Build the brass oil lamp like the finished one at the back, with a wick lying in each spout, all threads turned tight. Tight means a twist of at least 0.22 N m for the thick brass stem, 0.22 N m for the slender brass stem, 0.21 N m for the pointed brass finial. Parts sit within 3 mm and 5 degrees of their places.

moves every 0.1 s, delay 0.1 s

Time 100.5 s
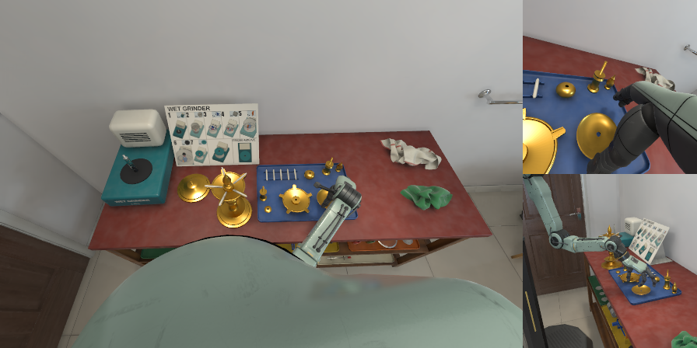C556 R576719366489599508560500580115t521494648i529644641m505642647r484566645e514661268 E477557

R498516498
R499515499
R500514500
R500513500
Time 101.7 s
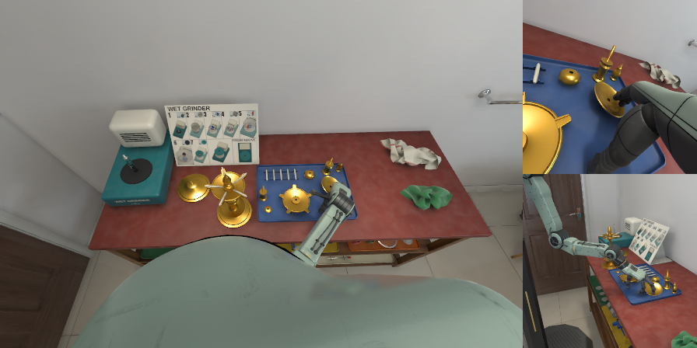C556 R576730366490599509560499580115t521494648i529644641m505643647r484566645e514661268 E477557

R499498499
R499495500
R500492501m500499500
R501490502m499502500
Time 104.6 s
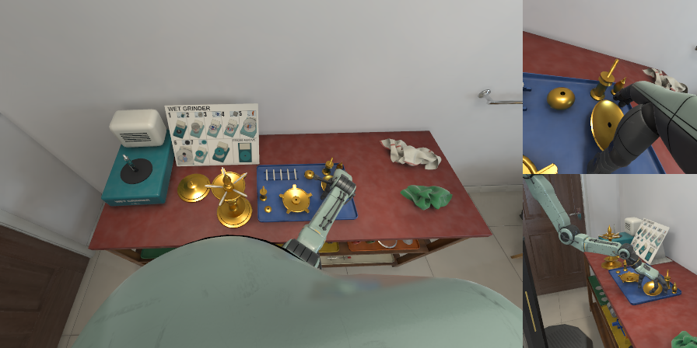C556 R580729382490599509559499581115t521494648i529643641m505642647r484565644e523655283 E477557

Rt502518502i499493504m500492503r499507503
Rt502516501i500492503m500492502
Rt501510500i500492503m500492502r500507503
Rt501509500i500493503m500492502
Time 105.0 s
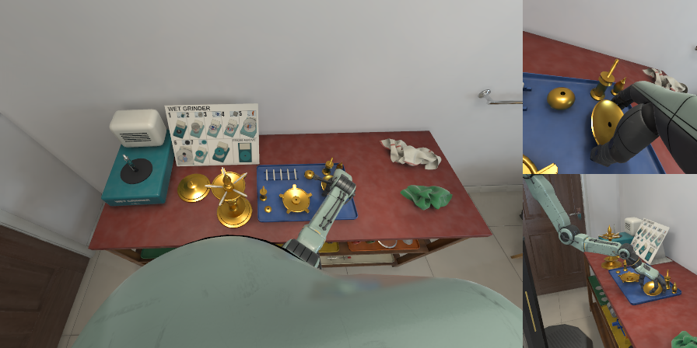C556 R580729383490599509559499581101t523511650i528632646m505630651r484565645e523655283 E477557

Rt501511500i500494503m500492502
Rm499492501
hold
Rr499507503
Rm500493501r498506503
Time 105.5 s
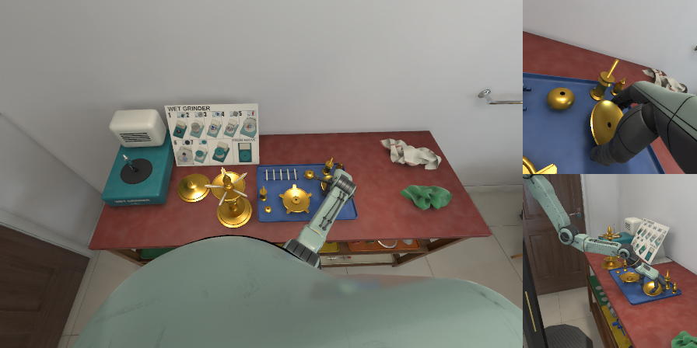C556 R580729383490599509559499581099t524511650i528630647m504628651r484566645e523655283 E477557

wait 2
R499502499
R499500498
R499498499
R499496499
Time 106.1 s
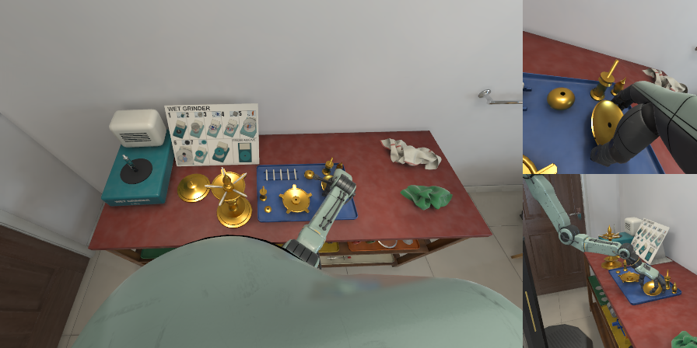C556 R580729382490599508559499581099t523511650i528630647m504628651r483567646e522655282 E477557

R499495500r499504502
R500494500i500495502r500499500
Rr501497499
Rt500511500i500494502
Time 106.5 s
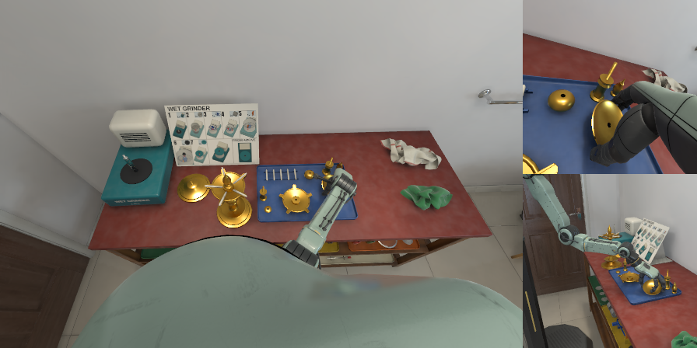C556 R580727382489599508559500581100t524511650i528630647m504628651r483570647e522655282 E477557

R500498500
Rt499512500
hold
R500496500
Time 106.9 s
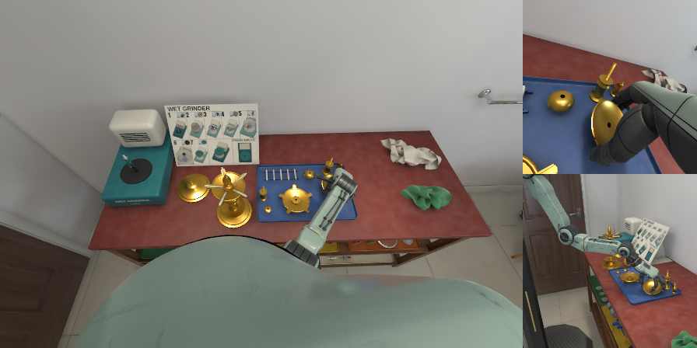C556 R580727382489599508559500581099t524510650i528629647m504628651r483567646e522655282 E477557

R500493500
R500490500
R500488499
R500482500500499500500
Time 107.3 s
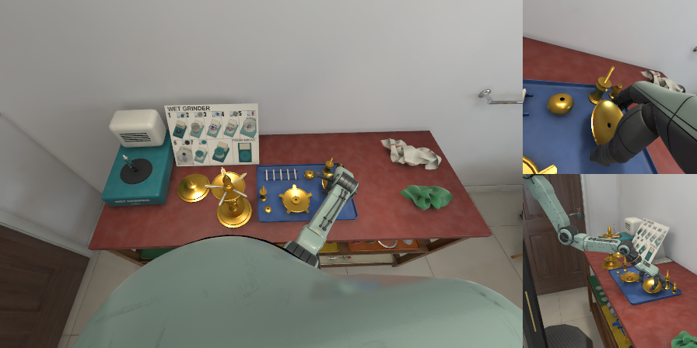C556 R580723382489599508559500581099t524510650i528629647m504628651r483567646e522655281 E477557

R499477500
R498470501500499500500
R495464501500498500500
R489457502499498499500
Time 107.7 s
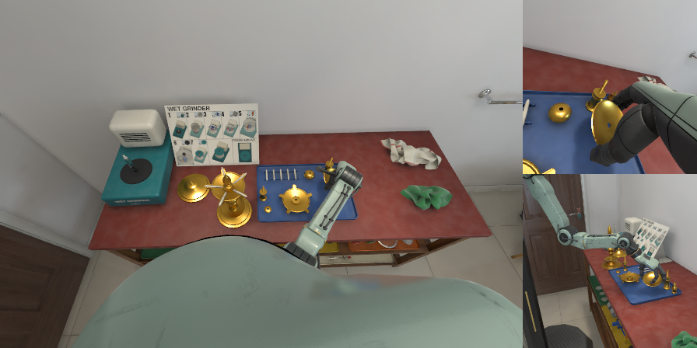C556 R579712382489599508558499582099t524510650i528629647m504628651r484567646e521656280 E477557

R482454504499497499500
R474455506499497499500
R466460508499497499500
R458468510499496499500
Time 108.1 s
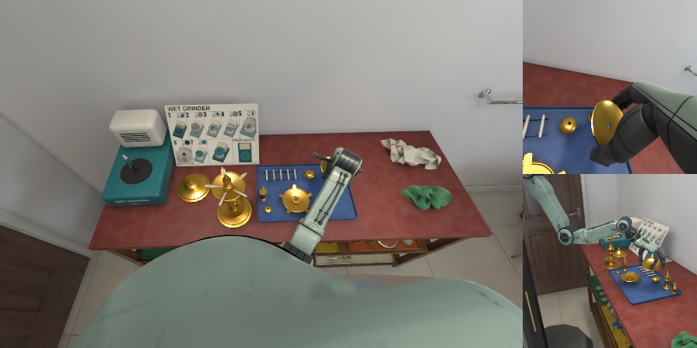C556 R570693384491599507555499584099t524510650i528629647m504628651r484567646e519656281 E477557

R453475511499496499500
R450482512499496499500
R449487514499496499500
R448491514499495499500
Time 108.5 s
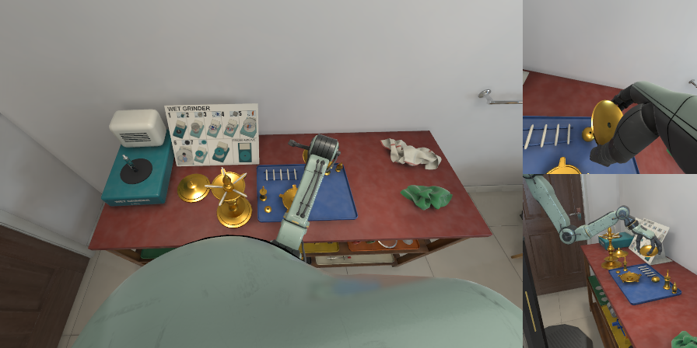C556 R550683389493600505550499587099t524510650i528629647m504628651r484567646e512657283 E477557

R448492514499495499500
R448494514499495499500
R448494515499494499500
R448495515499494498500
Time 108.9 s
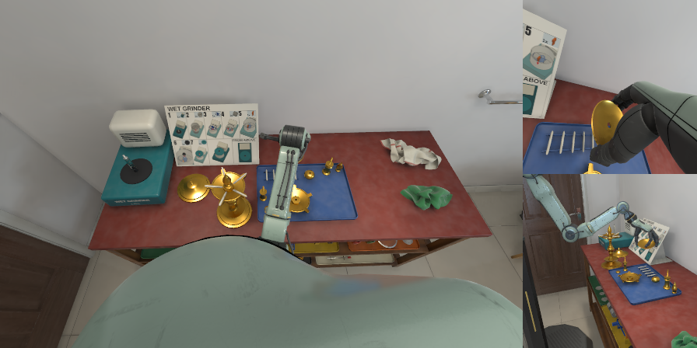C556 R526680395495600503543499590099t524510650i528629647m504628651r484567646e505657286 E477557

R448495515499494498500
R448497513499493498500
R448497512500493498500
R447500509500492497500
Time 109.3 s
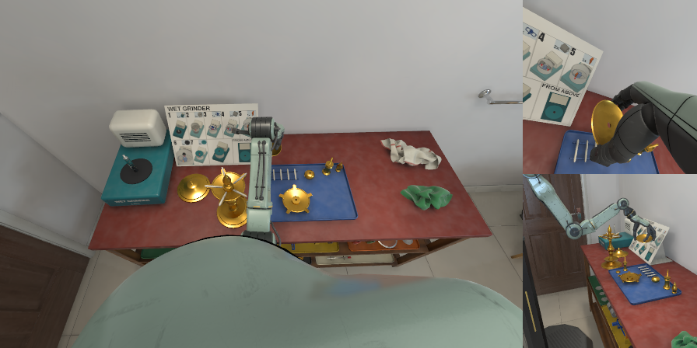C556 R503678402499600501534499594099t524510650i528629647m504628651r484567646e497655291 E477557

R446502507499492497500
R446504504499492497500
R447507501500491497500
R448511495500491497500
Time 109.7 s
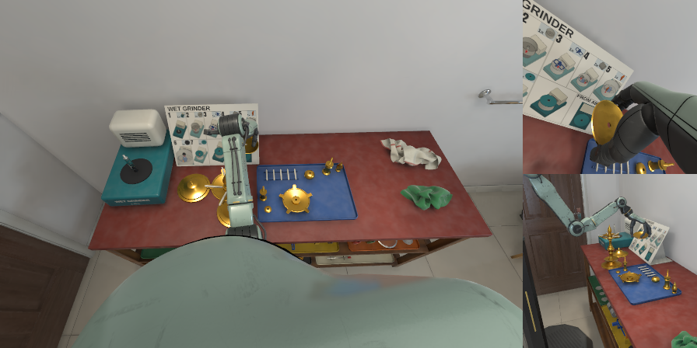C556 R480680404504600500522499598099t524510650i528629647m504628651r484567646e489653294 E477557

R449513490500491497500
R451517486500490496500
R453519483500490496500
R454521481500490496500
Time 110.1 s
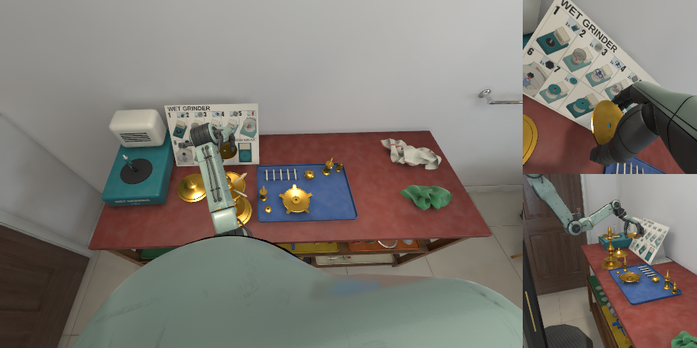C556 R455688398511599501505499600099t524510650i528629647m504628651r484567646e479654289 E477557

R456522480500489496500
R457524478500489496500
R459525477500489496500
R461525478501489496500
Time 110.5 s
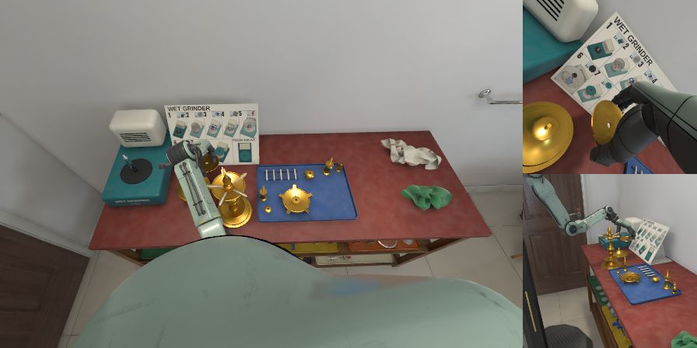C556 R438697390517598503491499600099t524510650i528629647m504628651r484567646e475656285 E477557

R465524480501490497500
R471522484501492497500
R477519489501493498500
R483515493500495499500
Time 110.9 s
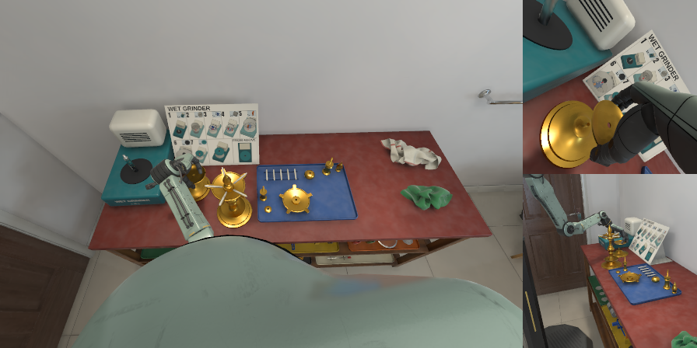C556 R423709382523597508475498597099t524510650i528629647m504628651r484567646e471657279 E477557

R488511496500496499500
R493505499
hold
hold
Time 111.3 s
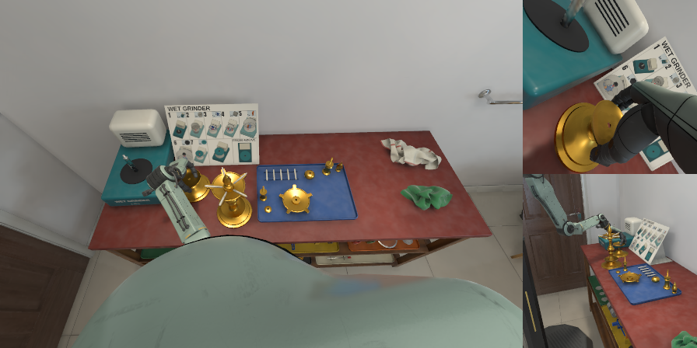C556 R419712381524597508472499596099t524510650i528629647m504628651r484567646e470656279 E477557

hold
hold
hold
R501505500
R502510500
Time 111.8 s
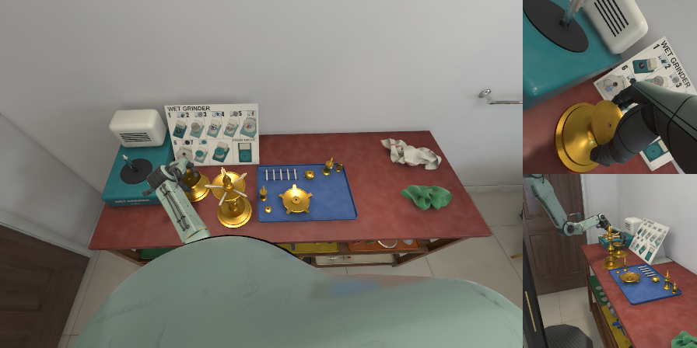C556 R419712381523597508472498596099t524510650i528629647m504628651r484567646e470656279 E477557

R502511499
R501508500
R500507500
R499507500
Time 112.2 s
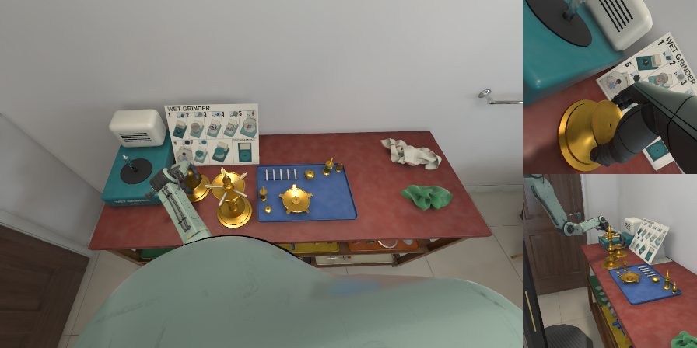C556 R420717381523597508472499596099t524510650i528629647m504628651r484567646e470656279 E477557

hold
R500501500
hold
hold
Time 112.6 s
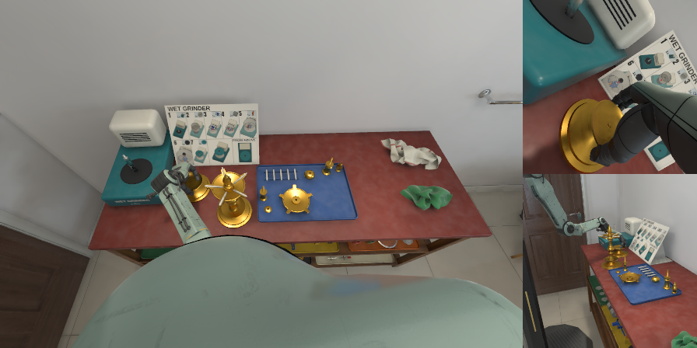C556 R420719381523597508472499596099t524510650i528629647m504628651r484567646e470656279 E477557

R500504499
R500508499
R500507500
R500504500
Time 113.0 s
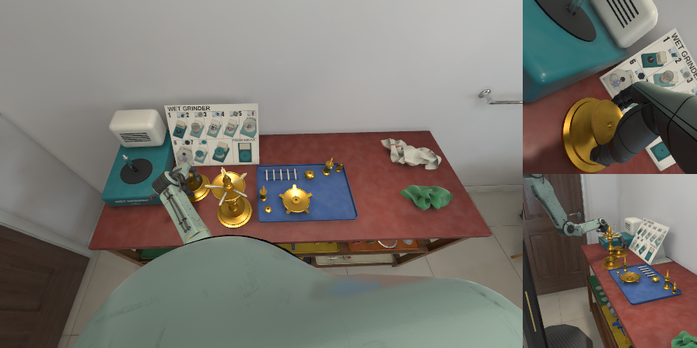C556 R420721381523597508472499596099t524510650i528630647m504628651r484567646e470656279 E477557

hold
R500500500
hold
R500499500
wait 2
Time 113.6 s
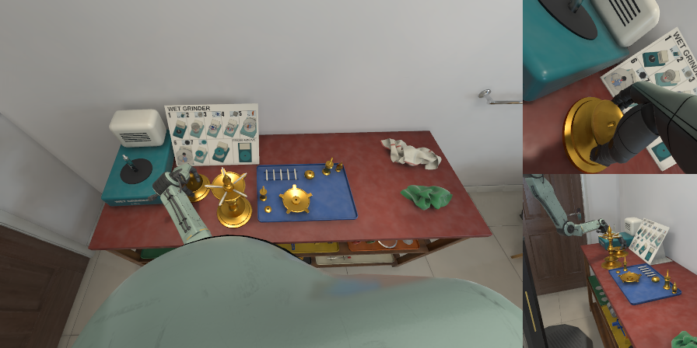C556 R420722381523597508472498596099t524510650i528629647m504628651r484567646e470656280 E477557

Rt499511500
Rt499504501i501495502m501494501r500497499
R500500500t497491500i502496502m502496500r502483481
Rt496483499i502496502m503497499r504476456
Rt497481497m503498498r503487443
Rt498485497i501497501m502499499r501499456
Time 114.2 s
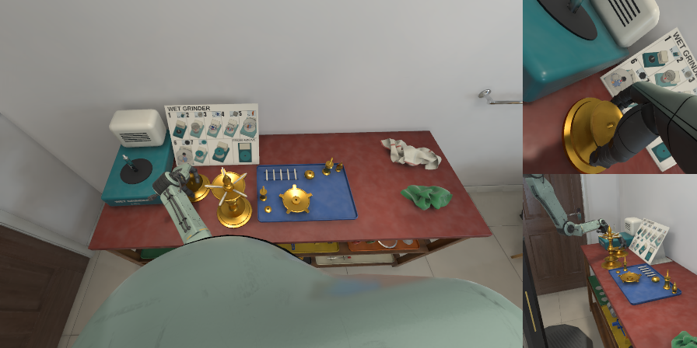C556 R420722381523597509472498596110t521498650i530628648m507627651r487545615e470656280 E477557

Rr499504477
Rr500501492
Ri500497501m500498500r500500496
hold
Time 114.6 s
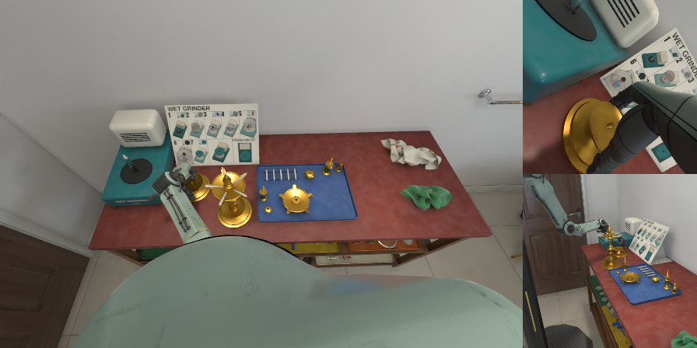C556 R419722382523597509472498596115t519487648i531627649m508627650r487548581e470656280 E477557

R502501498
R502500497
R501500497i499497501
R501499498i499497501m500498500
R502494498
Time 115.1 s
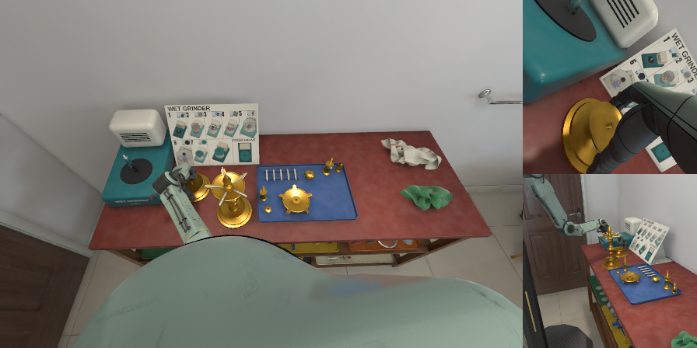C556 R419722382523597509472498596115t519487648i531626649m508626650r487548580e470656280 E477557

R502490498
R501487498
R500485499m500501500
R499485500i500502499
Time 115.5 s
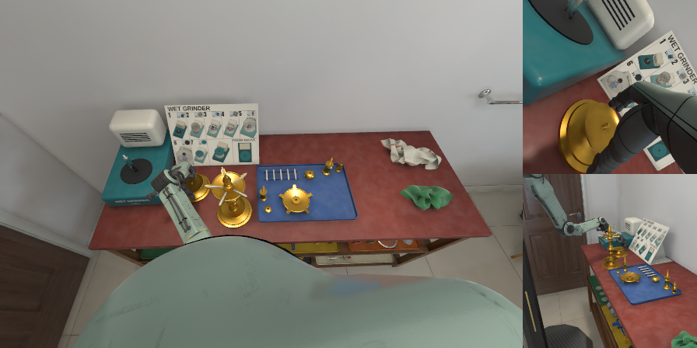C556 R420718381523597509472498596115t519487648i530622650m508625650r487548580e470657279 E477557

R500487500i500503499
R500492500
hold
R500500501
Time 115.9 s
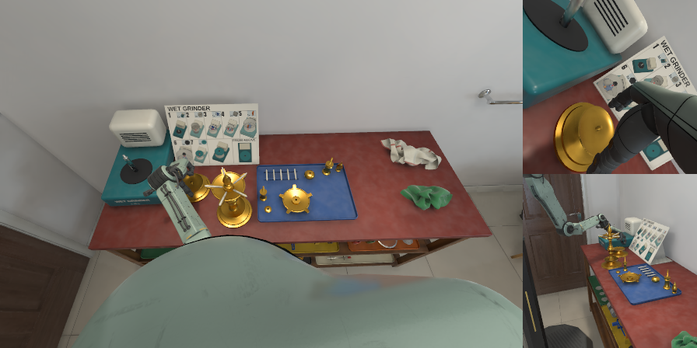C556 R420712381523597509472498596115t519487648i530622650m508625650r487548580e470657279 E477557

hold
hold
hold
R505492501500501501500t500503501i500497500m500496500
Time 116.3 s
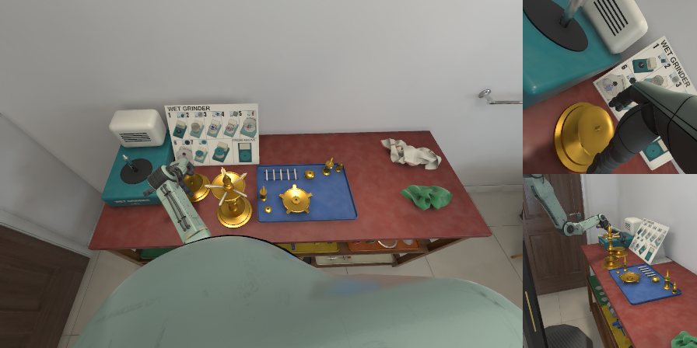C556 R420712381523597508472498596115t519487648i530623650m508625650r487548580e470657279 E477557

R511483502501503503500t500506501i500494500m500492500
R516477503502504504500t500510501i501491500m500489500
R520472505503505506500t500511500i501493498m500489500
R525466507505506508500t500511500i501493499m500489500
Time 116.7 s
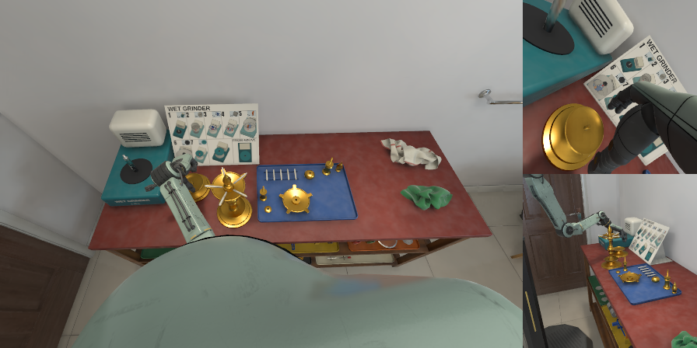C556 R425704382519598510477495597101t520495649i531614651m508616650r487548580e473658278 E477557

R528462510507507510500t500510500i500492500m500489501
R531461512508508511500t500511500i500490500m500489500
R532461514509508511500t500511500i500489500m500489500
R533462516511508510500t500511500i500489500m500489500
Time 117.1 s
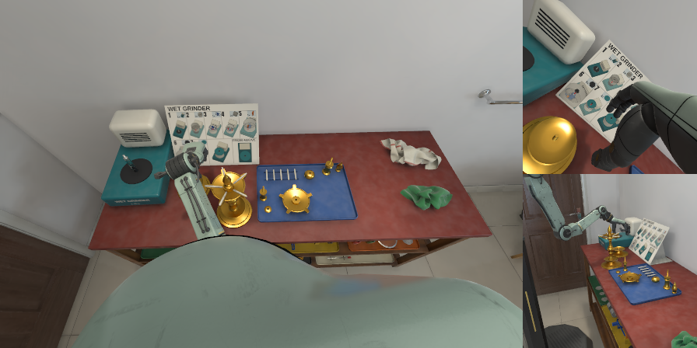C556 R437687388504598519489481598076t520508649i531604650m508603650r487548580e479660274 E477557

R533464518511508509500t500510500i500490500m500495500
R535467519511508508500t500503500i500495500m500495500
R536469520512509507500t500502500i500496500m500496500
R538473520511509505500t500502500
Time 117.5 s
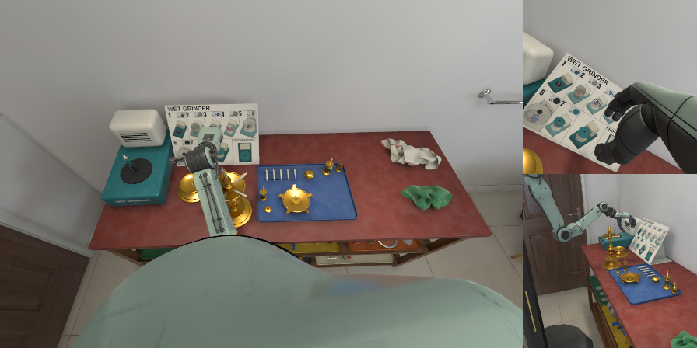C556 R452671396494593536505464593057t520518649i531593650m508594650r487548580e485661273 E477557

R541477519510508504500i500498500m500499500
R544481517509508503500t500511499i499494499m500496499r500501497
R547487513507508501500t500502500i499500500m500500499r499500500
R550493508506507499500i500501500m500501500r500500501
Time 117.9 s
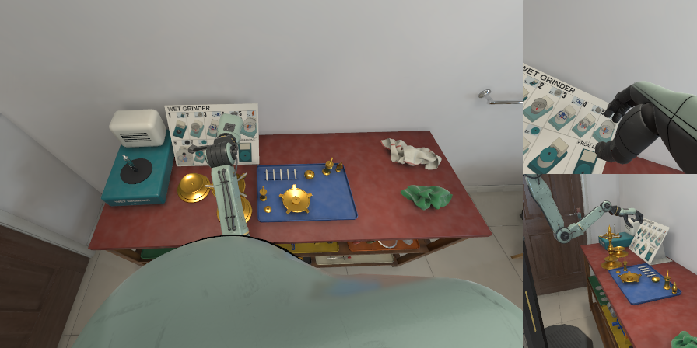C556 R471661405494587549519452586047t520523648i530589650m508590649r487549578e489662273 E477557

R551498504505506498500
R551502501502506498500m500501501
R551505499500506498500t500499500
R551509498498505497500
